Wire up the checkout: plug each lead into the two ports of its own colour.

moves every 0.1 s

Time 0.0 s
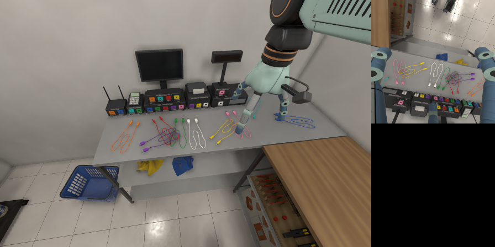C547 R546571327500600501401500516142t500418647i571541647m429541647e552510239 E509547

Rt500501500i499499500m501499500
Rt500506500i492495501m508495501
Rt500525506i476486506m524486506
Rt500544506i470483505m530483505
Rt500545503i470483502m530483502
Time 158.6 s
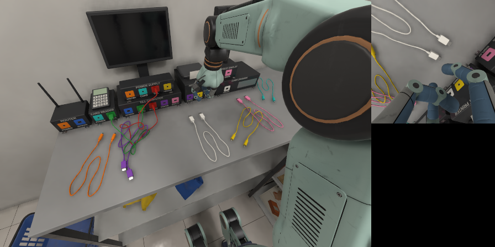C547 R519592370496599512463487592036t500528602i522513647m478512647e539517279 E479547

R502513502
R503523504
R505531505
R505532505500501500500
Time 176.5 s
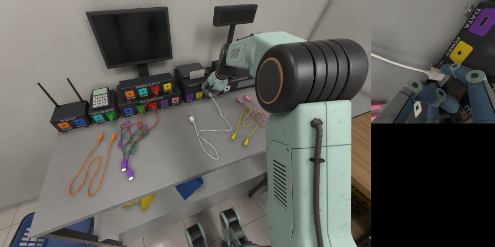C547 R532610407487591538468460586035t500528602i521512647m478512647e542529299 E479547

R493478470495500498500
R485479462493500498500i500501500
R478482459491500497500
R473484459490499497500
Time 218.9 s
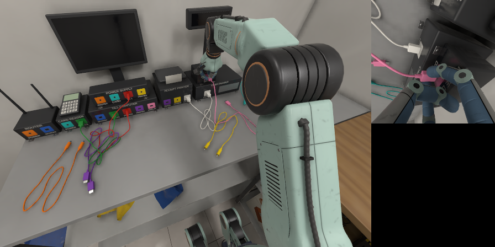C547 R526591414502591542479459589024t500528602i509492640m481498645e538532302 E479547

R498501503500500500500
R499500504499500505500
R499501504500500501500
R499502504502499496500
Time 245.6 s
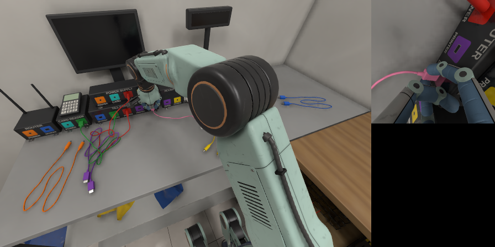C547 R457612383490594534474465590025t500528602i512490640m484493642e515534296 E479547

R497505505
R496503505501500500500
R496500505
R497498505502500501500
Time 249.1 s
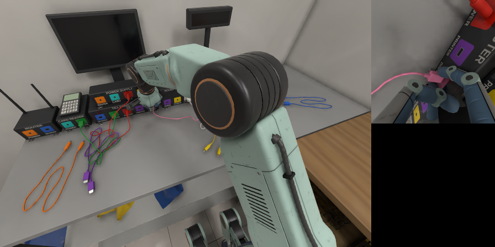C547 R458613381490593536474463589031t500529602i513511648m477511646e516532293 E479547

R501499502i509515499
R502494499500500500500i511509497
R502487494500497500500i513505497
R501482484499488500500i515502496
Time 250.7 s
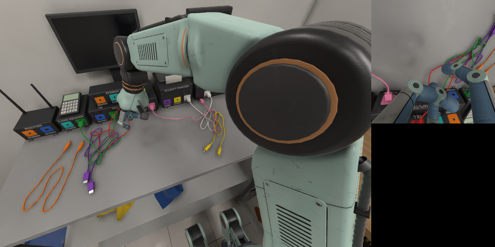C547 R449596340473596498404473489036t500528602i522512646m479512647e524521280 E479547

R479498473500467497500
R478499474500467497500
R478500475500467498500
R477501474501467499500
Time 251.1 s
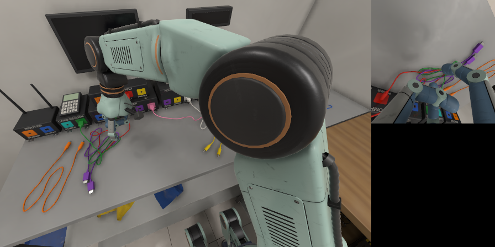C547 R440595328481597487420477444036t500529602i522512646m479512647e517524281 E479547

R477501474501467499500
R477501474502468499500
R477503474502467499500
R478505473502467499500
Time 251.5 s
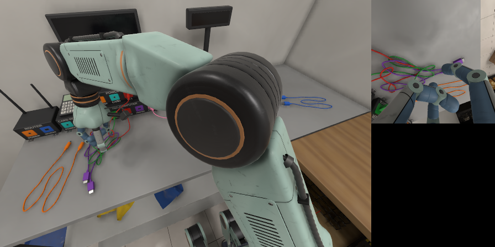C547 R430596317491598483457481412036t500529602i522512646m479512647e508529281 E479547

R479506474502468499500
R480507473502467500500
R482510472502467500500
R485514473502468500500
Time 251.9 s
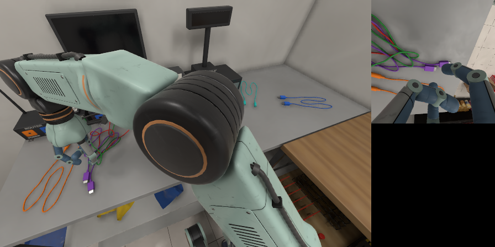C547 R421599305500599485503485401036t500529602i522512646m479512647e499533278 E479547

R486517475502470500500
R489520480502475501500
R492520485501480501500
R496516492500488501500
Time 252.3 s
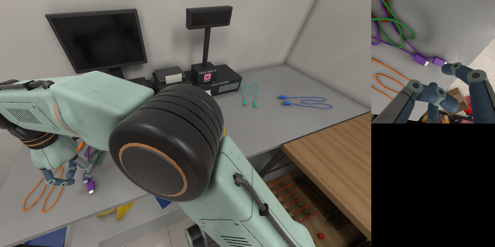C547 R416607296505599489541488410036t500529602i522512646m479512647e494535275 E479547

R499511498500495501500
R501505500
R500501500
hold
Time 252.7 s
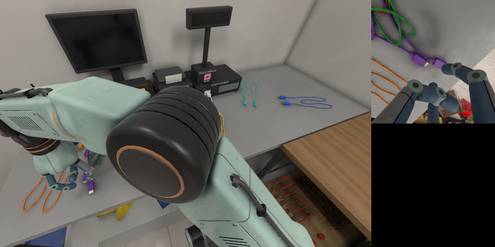C547 R416610296505599489545488412036t500528602i522512646m479512647e494535275 E479547

hold
R500500500
R501502501
R502504502
R502505502
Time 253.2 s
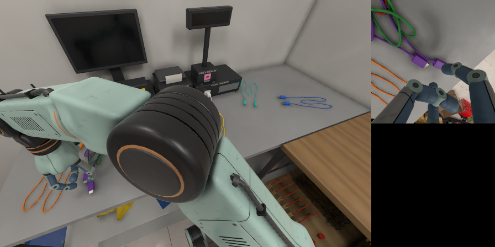C547 R416611296505599489545488411036t500529602i522512646m479512647e494535275 E479547

R502504501
R502504502
R502505502
R502505502
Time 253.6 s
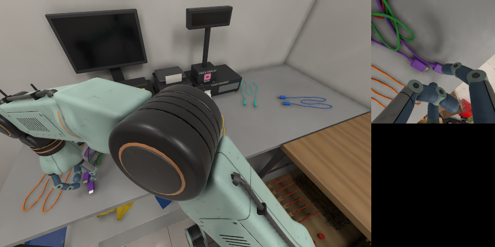C547 R417613297505599489545488411036t500529602i522512646m479512647e494535275 E479547

R502504502
R502504502500500499500
R502505501
R501506500
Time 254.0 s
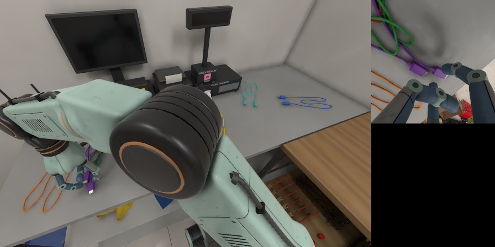C547 R418615297506599489545488411036t500529602i522512646m479512647e494535276 E479547

R501505500
R500505500
R500505500
R500505500
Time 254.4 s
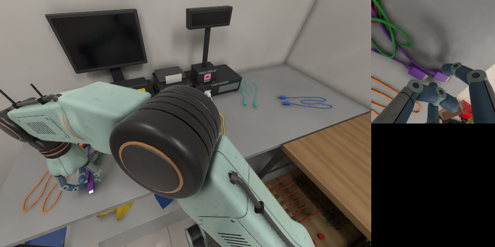C547 R418618297506599489545488411036t500529602i522512646m479512647e494536276 E479547

R500505500
R500505500
R500504500
R500504500
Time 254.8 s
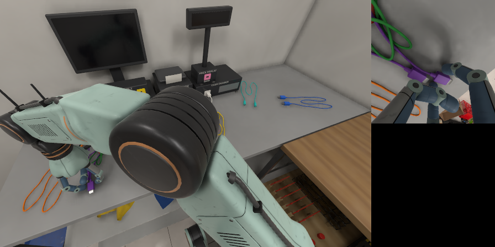C547 R418619298506599489545488411036t500528602i522512646m479512647e494536276 E479547

R500500500
Rm499500500
hold
hold
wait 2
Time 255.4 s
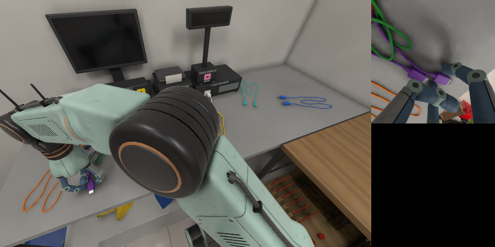C547 R418619297506599489545488411036t500529602i522512646m478512647e494536276 E479547

R500499500
hold
hold
hold
Ri485491499m515491499
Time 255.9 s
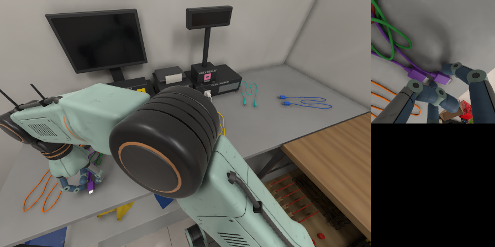C547 R418619297506599489545488411036t500529602i522512646m478512647e494536276 E479547

Ri480489493m520489493
Ri479488491m521488491
Ri476488485m524488485
Ri475492484m525491484
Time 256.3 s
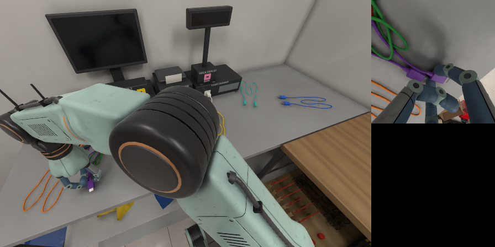C547 R418619297506599489545488411022t500528602i514502645m486502645e494536276 E479547

Ri475495486m525494485
Ri476498487m525497486
hold
hold
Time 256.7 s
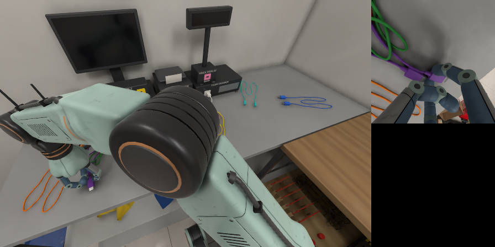C547 R418619297506599489545488411021t500528602i514499644m486500645e494536276 E479547

hold
R500495500500501500500
R500489501500504500500
R502482502500513500500
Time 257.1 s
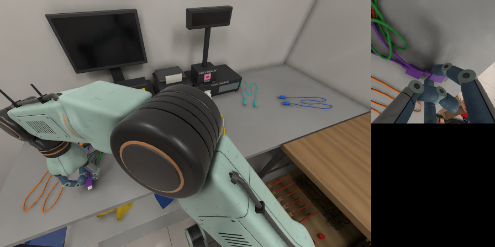C547 R418616298506599489540488409021t500529602i514499644m486500645e494536276 E479547

R504478504500522500500
R506479505501528500500
R506484506501531500500
R506487506500532500500
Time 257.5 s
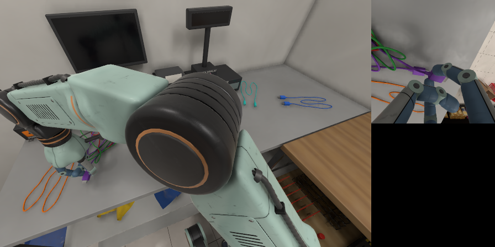C547 R421608300500599488499488401021t500528602i514499644m486500645e499531276 E479547

R507488506500532500500
R507489505500532500500
R507490505500533500500
R507491506500533500500
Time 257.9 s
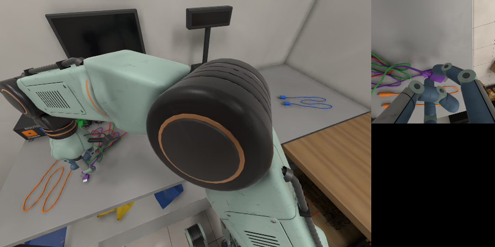C547 R423603302494599489452488413021t500529602i514499644m486500645e505527275 E479547

R507491507500532500500
R508491507500532500500
R508493507500532499500
R509493507500533499500
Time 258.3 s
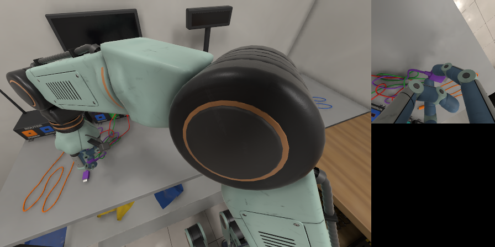C547 R427600305490599493417488445021t500529602i514499644m486500645e510524274 E479547

R509494508500533500500
R509494508501532500500
R509495508501532500500
R509495508500532500500
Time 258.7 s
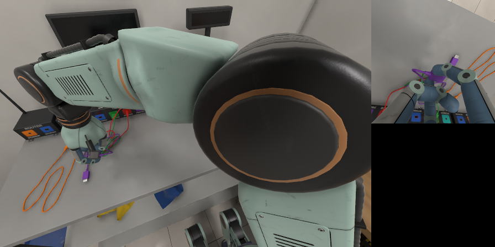C547 R431597309487599499401487490021t500528602i514499644m486500645e515521273 E479547

R510496508500533500500
R509496508500533500500
R509496508500532500500
R510497508500532499500
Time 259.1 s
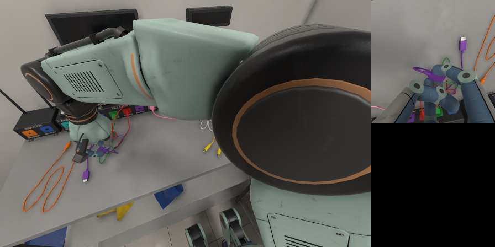C547 R435596313488599505409487538021t500529602i514499644m486500645e519519272 E479547

R510497508501532499500
R509498508501532500500
R509498508500533500500
R510498509500532500500
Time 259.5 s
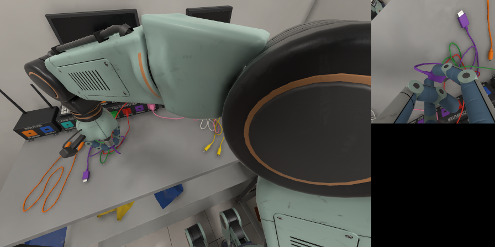C547 R439595316492599510437487576021t500528602i514499644m486500645e520519272 E479547

R510498509500533500500
R510499508500533500500
R509499509501533499500
R509499509501532499500
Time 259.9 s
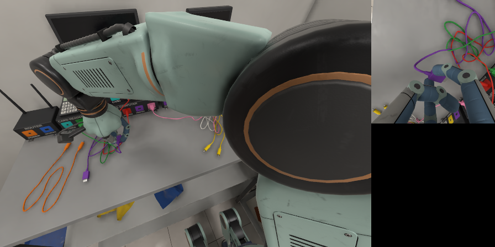C547 R444594320498599513481487597021t500529602i514499644m486500645e521519272 E479547

R509499509500532500500
R509499509500532500500
R510500509500532500500
R509500508501532500500
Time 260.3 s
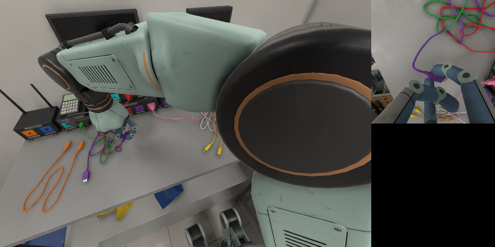C547 R448594324503599512528487595021t500529602i514499644m486500645e520519273 E479547

R510499509501533500500
R510499510500533500500
R511500510500533500500
R511500511500532500500
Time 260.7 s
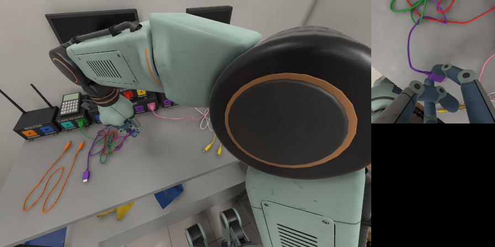C547 R453594328508599509570488570021t500528602i514499644m486500645e519520275 E479547

R514500513500531499500
R521500519500526499500
R527500524500519500500
R531500527501511500500
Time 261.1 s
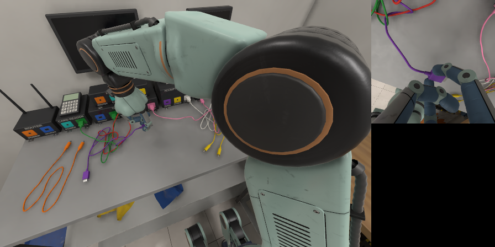C547 R463594337511599505590488542021t500529602i514499644m486500645e521521278 E479547

R531501528
R530502528500500500500
R531503529
R531504528
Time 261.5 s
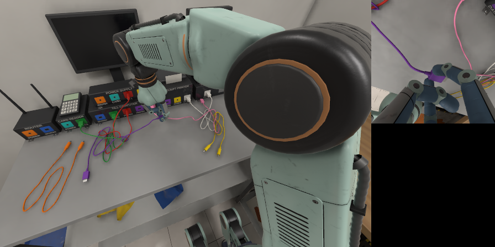C547 R476595349511599505590488541021t500528602i514499644m486500645e525521280 E479547

R531507528
R530510528
R529512528
R527515527
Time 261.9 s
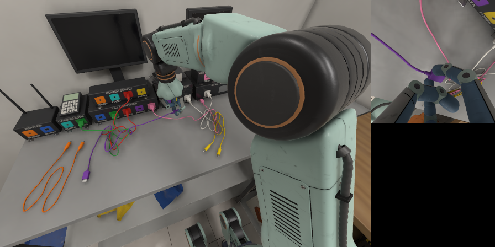C547 R489599361511599505590488541021t500529602i514499644m486500645e527523285 E479547

R525517525
R521516521
R516514516
R510511511
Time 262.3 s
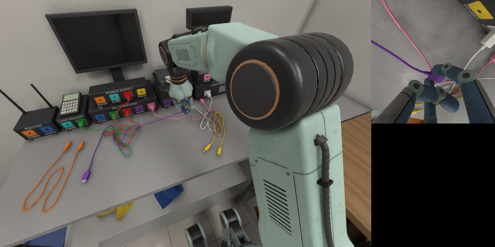C547 R497606370511599505590487541021t500529602i514499644m486500645e528526290 E479547

R505507507501499500500
R498503503501492499500
R492502500500484499500
R488503500500476499500
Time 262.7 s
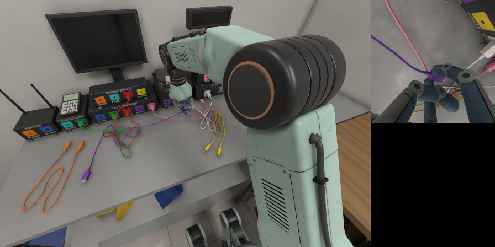C547 R496608371511599508582486556021t500528602i514499644m486500645e527527291 E479547

R487503501501471498500
R486503501502469498500
R486503501502468499500
R487503503501469499500
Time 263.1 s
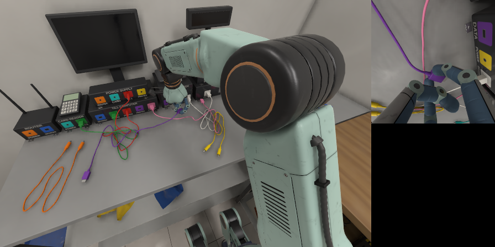C547 R490609372509598515548483586021t500529602i514499644m486500645e526526290 E479547

R487503504501469499500
R487504505502469499500
R488504506503469499500
R489503508502469500500
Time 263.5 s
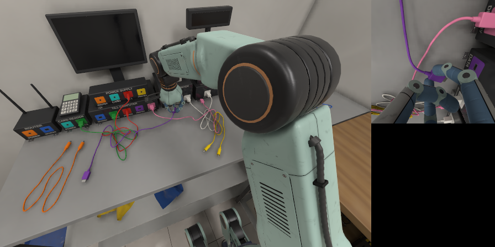C547 R484611375503598521504479598021t500528602i514499644m486500645e525526290 E479547

R491503510502470500500
R492504512502474500500
R493503512501481500500
R495502511501489500500
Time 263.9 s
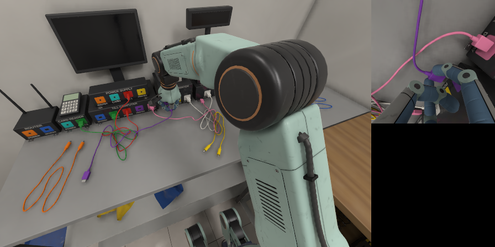C547 R480612380496597522471477593021t500529602i514500644m486500645e525528292 E479547

R496502509
hold
hold
hold
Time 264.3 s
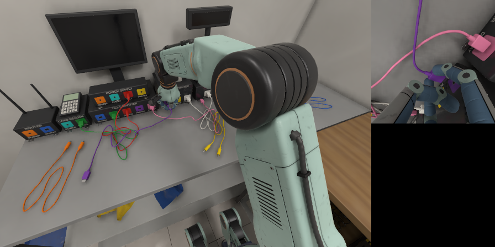C547 R480612381495597523469477592021t500529602i514500644m486500645e524530294 E479547

R499500505
R497500509500499500500
R497500508
R498500505
